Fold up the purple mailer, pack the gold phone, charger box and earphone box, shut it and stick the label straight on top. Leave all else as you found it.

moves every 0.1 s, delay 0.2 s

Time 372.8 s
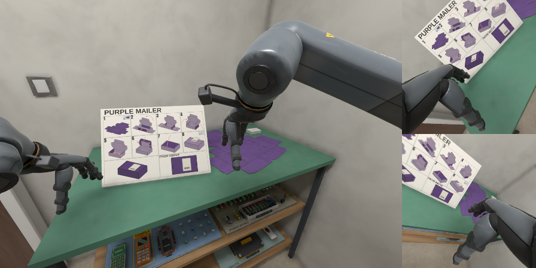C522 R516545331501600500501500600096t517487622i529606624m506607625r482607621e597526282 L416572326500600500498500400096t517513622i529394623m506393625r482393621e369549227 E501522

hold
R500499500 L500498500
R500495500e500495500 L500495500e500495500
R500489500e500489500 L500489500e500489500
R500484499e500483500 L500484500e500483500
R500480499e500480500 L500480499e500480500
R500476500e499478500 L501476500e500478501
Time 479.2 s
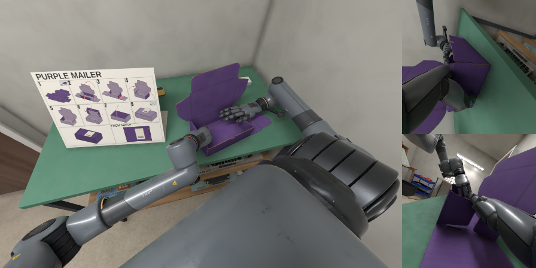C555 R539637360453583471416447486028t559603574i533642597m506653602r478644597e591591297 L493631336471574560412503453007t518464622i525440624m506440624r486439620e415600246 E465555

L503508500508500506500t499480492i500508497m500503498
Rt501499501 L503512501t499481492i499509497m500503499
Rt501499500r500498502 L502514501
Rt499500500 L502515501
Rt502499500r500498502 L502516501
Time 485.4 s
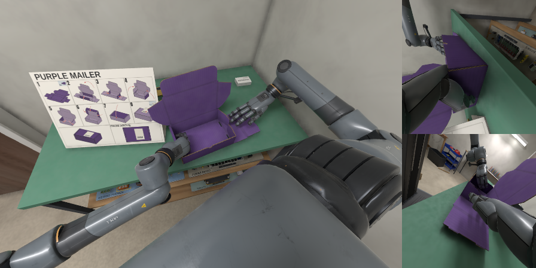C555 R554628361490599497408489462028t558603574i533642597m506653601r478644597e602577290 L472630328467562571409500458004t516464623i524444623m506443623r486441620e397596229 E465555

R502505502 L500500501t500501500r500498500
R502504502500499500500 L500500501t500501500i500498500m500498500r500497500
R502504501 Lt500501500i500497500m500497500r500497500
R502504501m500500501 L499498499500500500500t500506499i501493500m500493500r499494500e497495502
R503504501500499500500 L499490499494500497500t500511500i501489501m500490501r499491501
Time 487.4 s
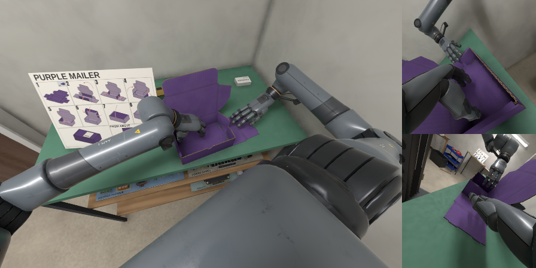C555 R556632362490599496409489460028t558603574i533642597m506653601r478644597e601578292 L487623331494599513408500461070t517496624i528410625m506409625r484410621e401574257 E465555

L500512501494500497500
hold
hold
L499502499m500498500
L499504500
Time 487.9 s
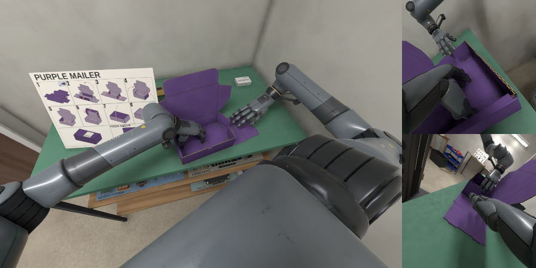C555 R556632362490599496409489460028t558603574i533642597m506653601r478644597e601578292 L487633331501600500408501461072t517498624i528409625m506410624r483408621e405577258 E465555

L499507500
L499509500
L499511500m500498501
L498512499
Lt500499500
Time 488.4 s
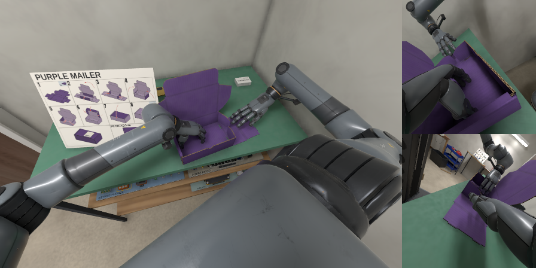C555 R556632362490599496409489460028t558603574i533642597m506653601r478644597e601579293 L487634332501600501408502461072t517498624i528409625m506410624r483408621e405578259 E465555

L498513499m500497501
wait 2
Lt500499500m500496502
R499503503 Li500499500
R497504504 Lt500498500
R496505505500501500500 Li500498500
R496505506m500499502 Lm500495502
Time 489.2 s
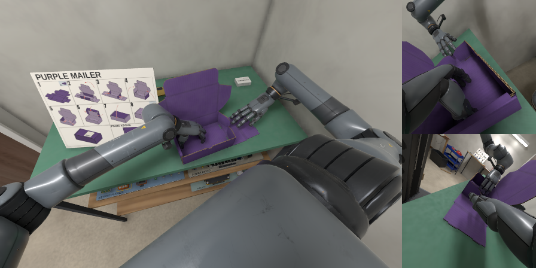C555 R556632362490599496409489460028t558603574i533642597m506653601r478644597e601579293 L488634332502600501408502461072t517499624i528409625m506410624r483408621e405578259 E465555

R496505506
R500501501500500500500 Lt500497500m500494502
Rm500501499
Li500501500
Lm500493501
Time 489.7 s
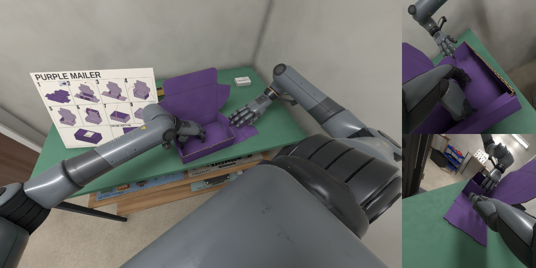C555 R555634363489599497409489459027t558603574i533642597m506652603r478644597e600580294 L487634332502600502408502460073t517499623i528408625m506410624r483408621e405578259 E465555

R500501502 Lt500497500
hold
R502501502
R508503503499502499500 Lm500493502
R511504505499503499500 L499513499i500501500
R504505510 Lt499497501
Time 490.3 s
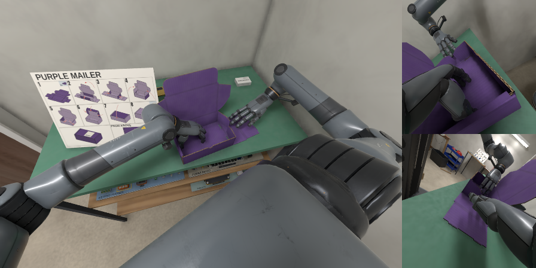C555 R556633363489599497409489460028t558603574i533642597m506653601r478644597e600579294 L487634332502600502408502460073t517498623i528408625m506409624r483408621e405578259 E465555

R495504513
R488503507 Lt499496501m500492502
R486503499
R491502498
R497501500 Lm500491501
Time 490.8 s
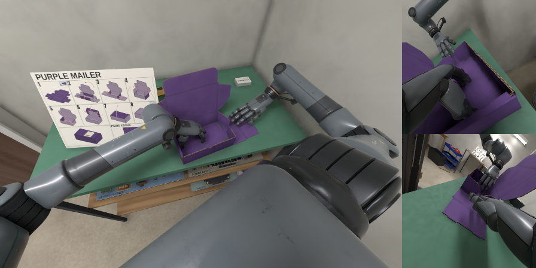C555 R556635366490599496408489462028t558603574i533642597m506653601r478644597e599580296 L488633332502600501408502460072t517498624i528409625m506410624r483408621e405578259 E465555

hold
R500502502
hold
hold
R501502503 Lt499497500
R501503504
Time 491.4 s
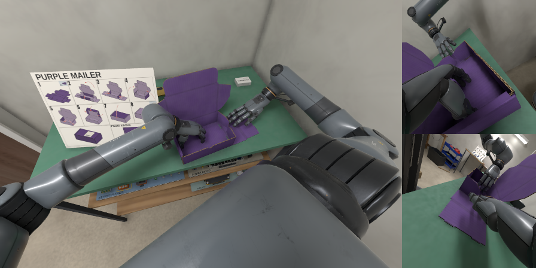C555 R553635365490599496408490462028t558603574i533642597m506653601r478644597e599581296 L487633332501600501408502460072t517498624i528409625m506409624r483408621e405578259 E465555

hold
Lm500491502
hold
Lt499497500
R499501501
R497501501 Lm500490501
R496501500
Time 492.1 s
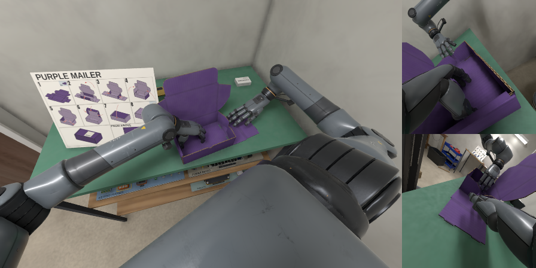C555 R553636366490599496408489462028t558603574i533642597m506653601r478644597e598581296 L487633332502600502408502460072t517498624i528409625m506409625r483408621e405578259 E465555

R495501500
R495501499
R495502500
R495502500
R494501500 Lm500490501
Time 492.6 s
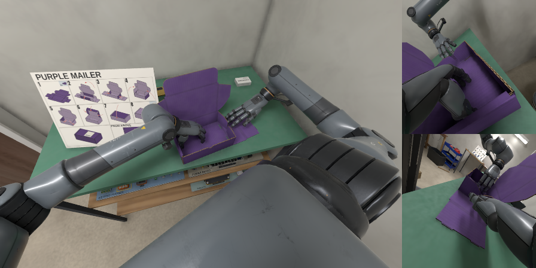C555 R551635365490599496408490462028t558603574i533642597m506653601r478644597e598581296 L487633332502600502408502460072t517498624i528409625m506409625r483408621e405578259 E465555

R494501499
R495501499 Lm500489501
R495501500
R495501500
R495501500
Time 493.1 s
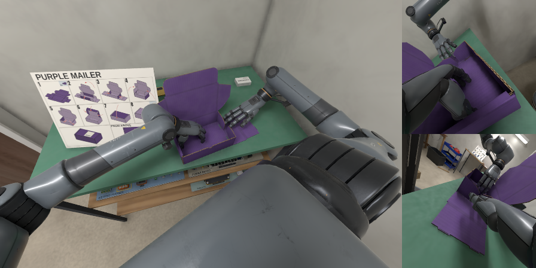C555 R548635364490599496408490462028t558603574i533642597m506653602r478644597e599581295 L487633332502600502408502460072t517498624i528409625m506409624r483408621e405578259 E465555

R495502499
R495501499
R495501500
R495501500
R495501500 Lm500489501
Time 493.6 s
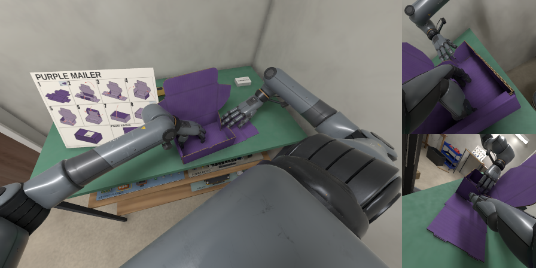C555 R545635362490599496408489462028t558603574i533642597m506653602r478644597e598582295 L487633332502600502408502460072t517498624i528409625m506409624r483408621e405578259 E465555

R495501500
R495501500
R495501500
Lm500488501
hold
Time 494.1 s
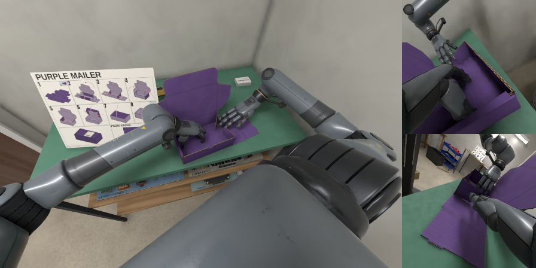C555 R542635361490599496408489462028t558603574i533642597m506653601r478644598e598582294 L487633332502600502408502460072t517498624i528409625m506409624r483408621e405578259 E465555

R500502502r500501499
hold
R503501503
R510500505r500501499 Lt499498500
R516499508
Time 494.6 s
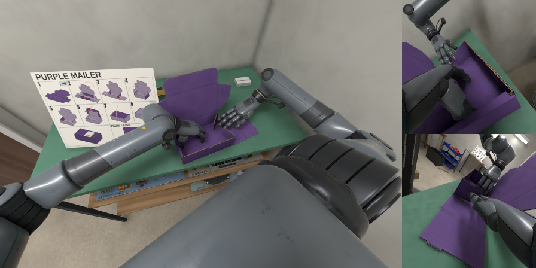C555 R542635361490599496408489462028t558603574i533642597m506653601r478644597e598582294 L487633332502600502408502460072t517498624i528409625m506409624r483408621e405578259 E465555

R519499508
R517497507e503492502
R514494504499500499500r500499501
R511492501
R509491500
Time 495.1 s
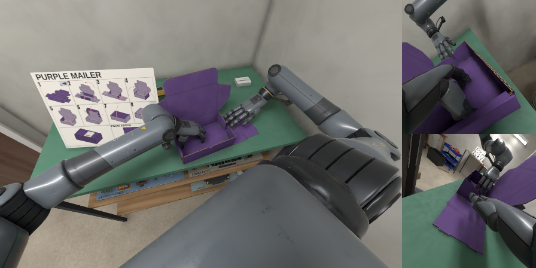C555 R550633364490599496408489462028t558603574i533642597m506653601r478645596e599581295 L487634332502600502408502460072t517498623i528409625m506409624r483408621e405578259 E465555

R508492500 Lm500488501
hold
R501500502500500500500
hold
hold
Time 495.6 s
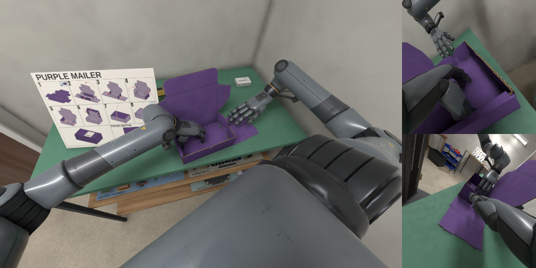C555 R554629363491599496408490462028t558603574i533642597m506653601r478644597e601578294 L487634332502600502408502460072t517498623i528409625m506409624r483408621e405578259 E465555

Rt502499501i500499501
Rt516486508i499493508m500485513r501496505
Rt523459526i498481518m500439524r504464521 Lt498499500
Rt507429542i497472522m500402499r508417512
Rt468410544i497472519m500409464r508403472
Rt443420527i498479511m500448454r505432450
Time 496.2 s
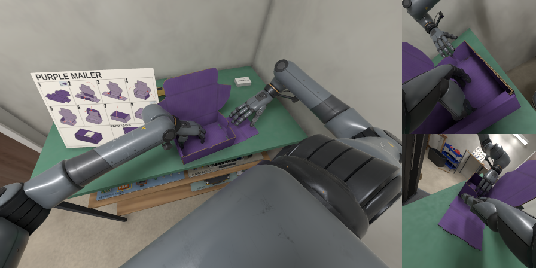C555 R554629363491600496408490462026t577582588i532632608m506617623r480625612e601578294 L487634332502600502408502460072t517498623i528409625m506409624r483408621e405578259 E465555

Rt450452510r501475455
Rt473473498m500497491 Lm500487501
Rt487489497m500499494
Rt493494498m500500496
Rt495501500i500501500 Lt499499501
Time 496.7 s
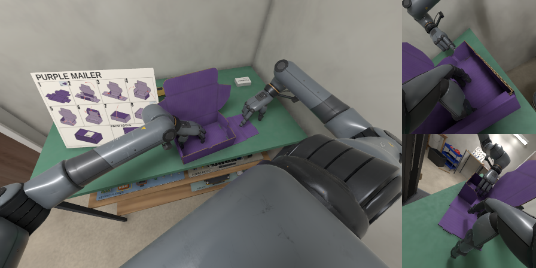C555 R554629363491599496408490462065t523491623i529602625m506543579r487540567e601578294 L487634332502600502408502460072t517498623i528409625m506409624r483408621e405578259 E465555

Rt498508501i500496500
Rt499511501i499490500
Rt500511501i499488500
Rt500510497i499489495 Lt500498500i500502500m500498500
Rt500511491i499489488 Lt500493500i500505500m500502500
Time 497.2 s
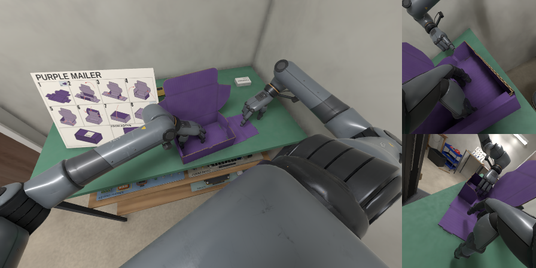C555 R554629363491599496408490462056t517497624i528595625m506544575r487540567e601578294 L487634332501600501408502460072t517497624i528409625m506408625r483408621e405578259 E465555

Rt500513485i499488485 Lt501487500i499508500m500504500
Rt500510491i500495496 Lt501485500m500504500
Rt500508499i500494500m500500498r500500498 Lt500488500i500505500m500503500
Rt500501497i500499497m500500499r500501500 Lt500491500i500503500m500502500
Rt500501499i500498497r500500499 Lt500494500i500501500m500501500
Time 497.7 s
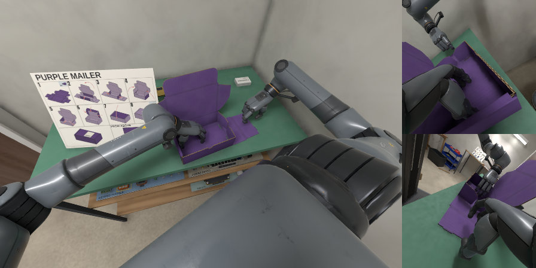C555 R553629363491599496408490462031t517514612i527579614m506544575r487540567e601578293 L488634332501600501408501460070t517497624i527411625m506410624r483408621e405578259 E465555

Rt500507497i499494497m500500498r500500498 Lt500497500m500500501
Rt499499498i500502499m500500501r500500501 Lt500499500i500500501
Rt500503499i500497498m500500499r500500499 Li500499501m500499501
Rt500496498i501504498m500500502r500500502 Lt500501500
R499505503t500498498
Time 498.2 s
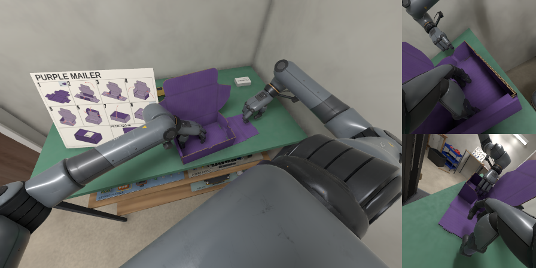C555 R553629363491599496408490462024t517518610i526575611m506544574r487540565e601578293 L488634332501600501408501460067t517495624i527412625m506410624r483408621e405578259 E465555

R498512504500499500500 Li500498500
R498514504 Lt500502500
R498512503
R499509502
R500509501
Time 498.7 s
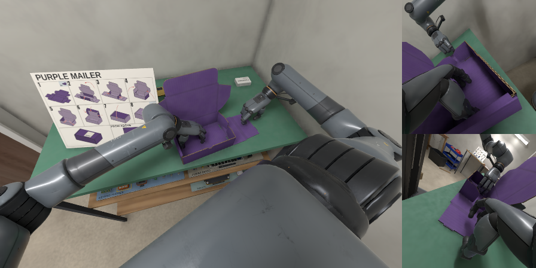C555 R553633364491599496408490461028t517516608i527578609m506544575r487540567e600579294 L488634332502600501408502460067t517495624i527412625m506410624r483408621e405578259 E465555

R500507501
hold
hold
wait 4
R499500501
hold
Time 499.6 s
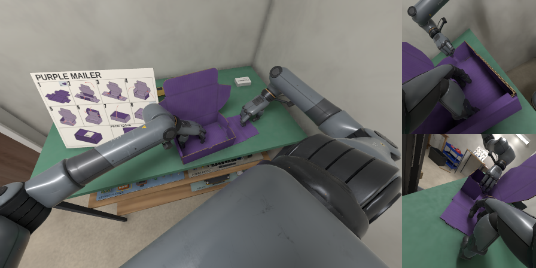C555 R553636364491599496408490461029t517516608i527578609m506544575r487540567e599581294 L488634332502600501408502460067t517495624i527412625m506410624r483408621e405578259 E465555

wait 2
R500502502
hold
R500502501
R500502501
hold
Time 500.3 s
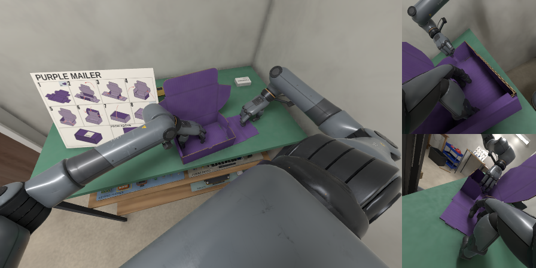C555 R553636364491600496408490461029t517516608i527578609m506544575r487540567e599581294 L488634332502600501408502460067t517495623i527412625m506410624r483408621e405578259 E465555

R500503502
hold
R499503501
R499502501
hold
hold
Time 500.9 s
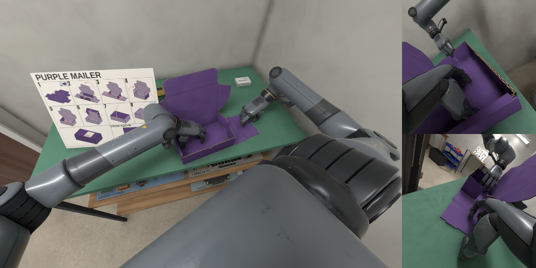C555 R553637364491599496408490461029t517516608i527578609m506544575r487540567e599581294 L488634332502600501408502460067t517495623i527412625m506410624r483408621e405578259 E465555

hold
hold
R500502502
hold
R500503501
hold
R499503501
Rt500499500
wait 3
R498503500
R496503499t501499501
R494503499
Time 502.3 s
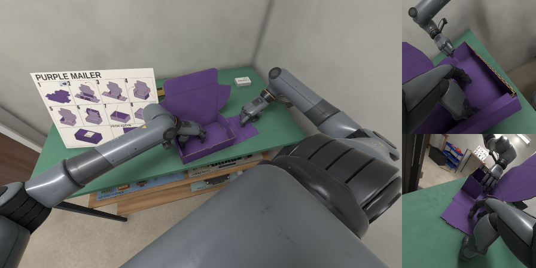C555 R552637364491600497408490461029t517515608i527578609m506544575r487540567e599581295 L488634332502600501408502460067t517495623i527411625m506410624r483408621e405578259 E465555

R494503499
R494503499
R494503499
R494503499t500501500
R501503502t499502500
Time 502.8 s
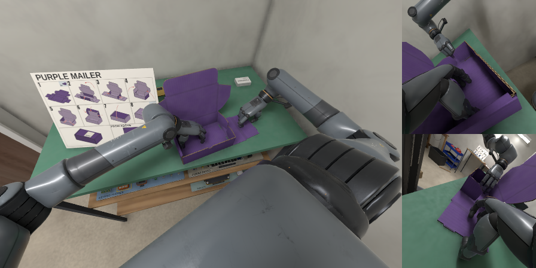C555 R550637363491600497408491461030t518514608i527578609m506544575r487540567e599581294 L488634332502600501408502460067t517495623i527411625m506410624r483408621e405578259 E465555

R502503502t499503499
hold
hold
hold
Rt499501500
R498502501
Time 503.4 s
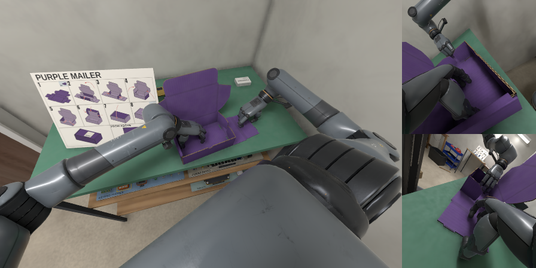C555 R550637363491600496408490462029t518515608i527578609m506544575r487540567e599581294 L488634332502600501408502460067t517495623i527412625m506410624r483408621e405578259 E465555

R496501500499499501500
R495499500
R495497500
R495494500
R495490500
R493487499t499503498
R490483498
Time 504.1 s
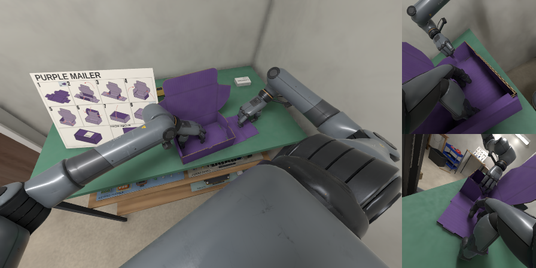C555 R550635362491599496408490461031t517514609i527578609m506544575r487540567e599581294 L487634332502600501408502461067t517495623i527412625m506411624r483408621e405578259 E465555

R486480497500500501500t499504497
R481479495499500503500t499505497
R477480492497499506500t499505497
R473484491495499510500
R471489490494500513500t499503498
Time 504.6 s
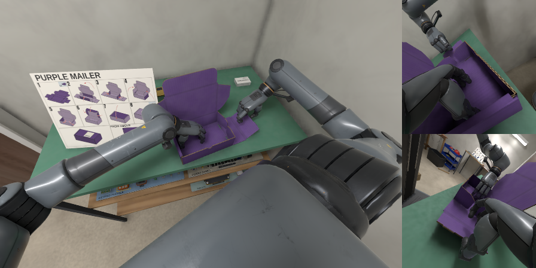C555 R546625361489599496408489462030t518514608i527578609m506544575r487540567e600579293 L487634332502600501408502460067t517496623i527412625m506411624r483408621e404578259 E465555

R472495491494500514500
R484500496496500509500t499499500
R504505504500499499500t499498500
R520509510503499492500t499497501e505489503
R526515513504500489500t499496501
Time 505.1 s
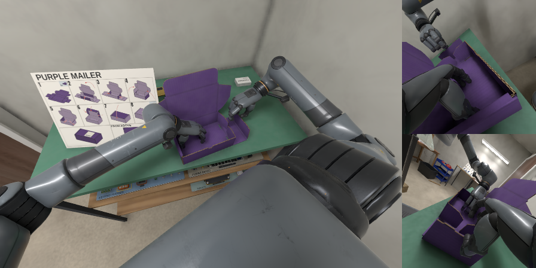C555 R534619356472595489412470463025t517519606i527578609m506544575r487540567e598584292 L488634332502600501408502460067t517495623i527411625m506410624r483408621e405578259 E465555

R522511511503500491500t500495501
R512495507
R509478506501501502500t500494505i500504505
R515473506503502509500t500490511i500510512
R520477507504503514500t500487515i501514515
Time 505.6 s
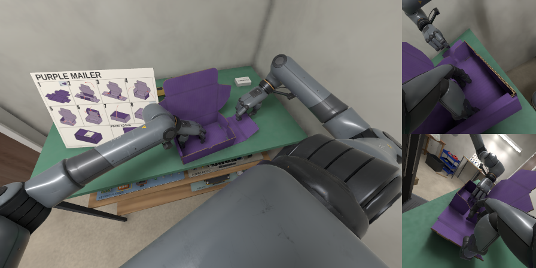C555 R544621360485599494409484461029t517515608i527578609m506544575r487540567e600579293 L488634332502600501408502461067t517495623i527412625m506410624r483408621e405578259 E465555

R517483507505503516500t500483511i501513510
R511490506504502514500t500484505i501514504
R504496503t501487500i501510500
R500500502i501509499
Rt501496499
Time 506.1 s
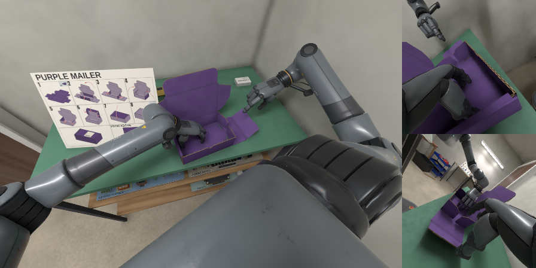C555 R551609363463593502413467463058t516496623i528596625m506544575r487540567e601582289 L488634332502600501408502460067t517495623i527412625m506410624r483408621e405578259 E465555

R500502502500500500500
hold
R500501502
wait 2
R499501502
hold
R499501502
hold
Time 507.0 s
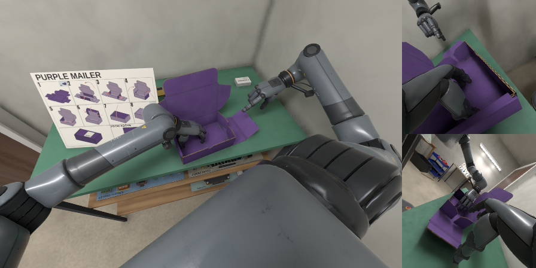C555 R551609363462592503414466463071t517487622i529605624m506544575r487540567e601582288 L488634332502600501408502460067t517495623i527412625m506410624r483408621e405578259 E465555

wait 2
Rm500501509r500499504
Ri500501500m500509529r501499521
Rm500537546r499523547
Rm500559540r496558550
Rm500554521r495561533
Rm500529505
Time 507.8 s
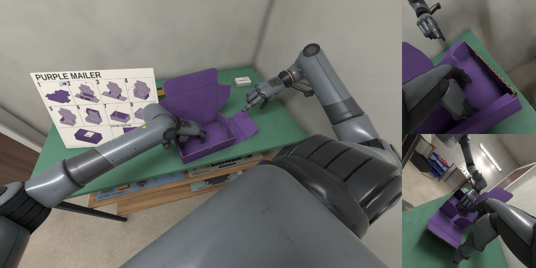C555 R551609363462592503414466463079t517487622i529605624m506561614r487546601e600582289 L488634332502600501408502460067t517495623i527412625m506410624r483408621e405578259 E465555

Rm500512499r498521498
Rr499510499
R499500501499500503500t500504501i499495501m500496499r500496499
R497499499498501509500t500510502i499489501m500489500r501489500
R495498496498502514500t500510502i499489501m500489500
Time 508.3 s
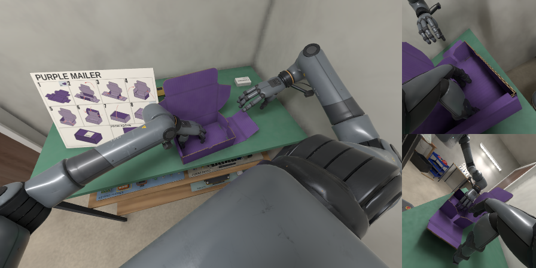C555 R551609363462592503414465463096t517488622i529605624m506606625r482606621e600582289 L488634332502600501408502460067t517495623i527412625m506410624r483408621e405578259 E465555

R495499495498503515500t499513501i499492499m500488500r501490500
R498504497498502512500t499511500i499493499m500488500r501489500
R503515501t500509499i499491499m500488499r501489500e497505498
R505525504500500500500t500509500i499490500m500495500r500496500
R505529504501500498500t500503500i500495500m500495500r500496500
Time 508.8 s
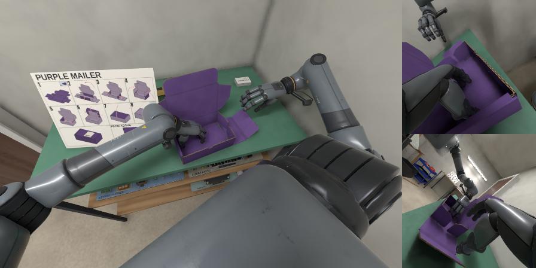C555 R549608360443582502422446467067t517504624i527589625m506588625r484587621e598588285 L488634332502600501408502460067t517495623i527412625m506410624r483408621e405578259 E465555

R503528502501500497500t500504500i500497500
R501525502501500497500i500499500
R500521502501500497500t500503500m500499500
R500516501501500497500t500503500i500497500m500499500
R494511500500500500500t500501500i500499500m500501500
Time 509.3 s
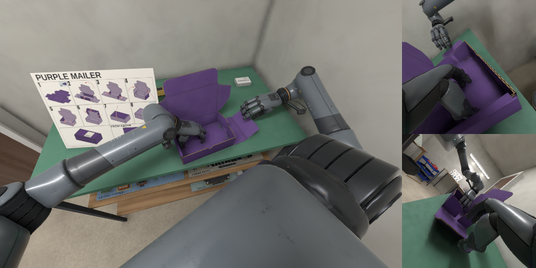C555 R551622361446584503421450466053t517511624i527581625m506581625r484582621e596591285 L488634332502600501408502460067t517495623i527412625m506410624r483408621e405578259 E465555

R481509498498500504500m500501500
R472507496497500506500i500501500m500501500
R472505493497500507500e494509495
R476503492497500507500
R482502494497500506500
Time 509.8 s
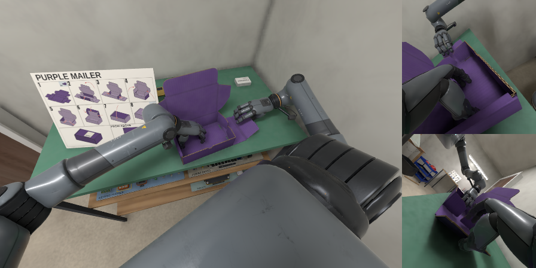C555 R543627359442581501423445467052t517512624i527580625m506582625r484582621e593595284 L488634332502600501408502461067t517495623i527412625m506410624r483408621e405578259 E465555

R489499497497500506500
R495495500497500505500t500503500
R497489500498499504500t500505500
R494484499498499502500t501507500
R489480498498498498500t501508500
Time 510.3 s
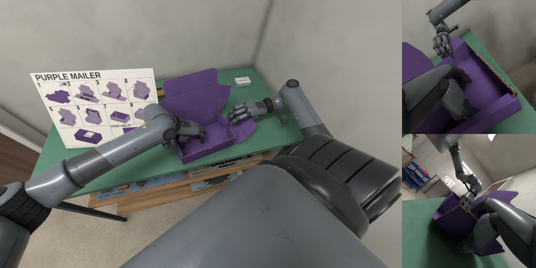C555 R536626356434575497429436470057t516507624i527581625m506582625r484582621e591598282 L488634332502600501408502461067t517495623i527412625m506411624r483408621e405578259 E465555

R483476496499498495500t501509500
R478476494499497493500t501510500
R474480492498496492500e508489505
R473485492498496492500t501507499
R474490492498497493500t501505499
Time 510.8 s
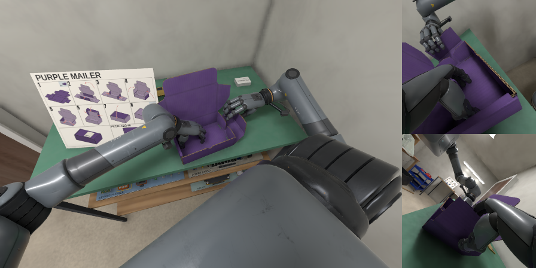C555 R529614354440580493426441468052t517513624i527581625m506582625r484582621e593595283 L488634332502600501408502460067t517495623i527412625m506411624r483408621e405578259 E465555

R477490492499498495500
R482486494500499496500t500501500
R491479498501500495500
R502471504503500493500t500499500
R516472510504500493500t500498500
